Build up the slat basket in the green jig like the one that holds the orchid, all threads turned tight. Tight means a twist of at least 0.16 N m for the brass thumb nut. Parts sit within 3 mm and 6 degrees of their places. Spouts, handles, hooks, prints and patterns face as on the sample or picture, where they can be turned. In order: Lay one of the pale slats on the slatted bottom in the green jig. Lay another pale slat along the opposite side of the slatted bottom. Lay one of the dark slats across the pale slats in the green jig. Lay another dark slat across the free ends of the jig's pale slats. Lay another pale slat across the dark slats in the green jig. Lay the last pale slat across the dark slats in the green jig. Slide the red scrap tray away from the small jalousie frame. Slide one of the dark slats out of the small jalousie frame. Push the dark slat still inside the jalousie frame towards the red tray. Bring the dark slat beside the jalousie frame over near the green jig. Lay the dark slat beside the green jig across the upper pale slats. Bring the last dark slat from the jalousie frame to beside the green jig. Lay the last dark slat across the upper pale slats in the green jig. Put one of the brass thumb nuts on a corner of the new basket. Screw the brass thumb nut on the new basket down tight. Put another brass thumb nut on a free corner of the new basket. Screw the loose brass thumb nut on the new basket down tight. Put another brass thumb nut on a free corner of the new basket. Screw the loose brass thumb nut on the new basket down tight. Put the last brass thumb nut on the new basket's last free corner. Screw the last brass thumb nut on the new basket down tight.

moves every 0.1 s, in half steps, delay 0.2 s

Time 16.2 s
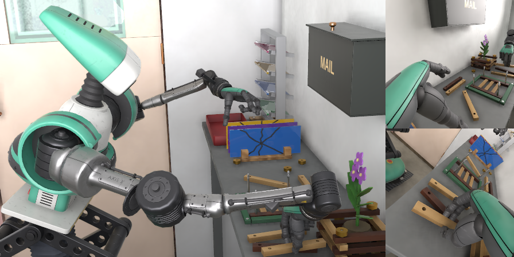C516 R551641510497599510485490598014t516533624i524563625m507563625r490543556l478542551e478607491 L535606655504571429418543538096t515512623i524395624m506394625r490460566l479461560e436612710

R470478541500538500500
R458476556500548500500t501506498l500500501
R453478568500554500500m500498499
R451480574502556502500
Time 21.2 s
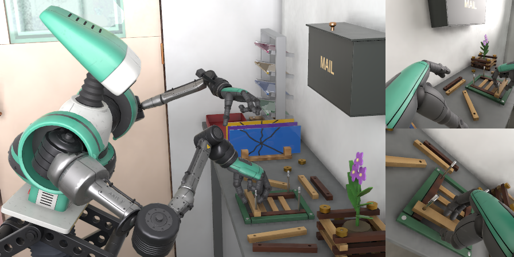C516 R535644576505600501600495508029t515525624i524569625m506570625r490541561l478540554e476625499 L535606655504571429418543538096t515512623i524395624m506394625r490460566l479461560e436612710

R498476496502500500500r500500502l500500502 Lt500491501i500512501m500509500
R497462494r500500502 Lt500488501i500514501m500512500
R497472494502500498500 Lt500489500i500512500m500512500e503516494
R498490498r500500502l501500502 Lt500489500i500511500m500512500e509534487
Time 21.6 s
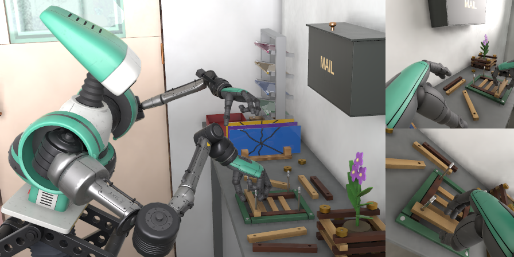C516 R535640576505600502600495508031t515524624i524570625m506570625r490540564l478540557e477624499 L535606655504570429418543538085t515504624i524406626m506402625r490460566l479461560e436612710

Lt500487500i500511500m500512500e514542483
Lt500486500i500511500m500512500e516542481
R495484487504500498500l500500501e496492483 L509500495t500488500i500511500m500512500e522534482
R486454460513498495500e478486454 L526498484t500489500i500512500m500512500e531512489
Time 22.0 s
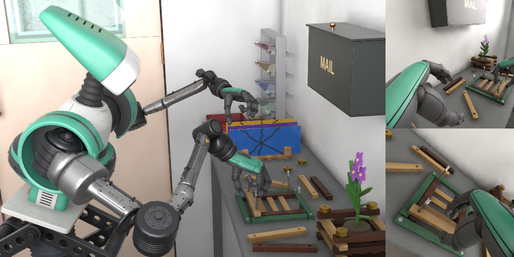C516 R535639575505600503600495508031t515523624i524570625m506570625r490540566l479540558e476623499 L535606655504570429418543538053t515488624i524421626m506418625r490460566l479461560e439620707

R478432436519496492500l500499501 L547500474t500490500i500511500m500512500e544484498
R471430421521496490500 L572508465502502502500t500491500i500506500m500510500e563472496
R470432417521496490500 L590516458508498505500t500492500i500504500m500505500
R470434415521496490500 L597520451519490508500t500497500m501503500
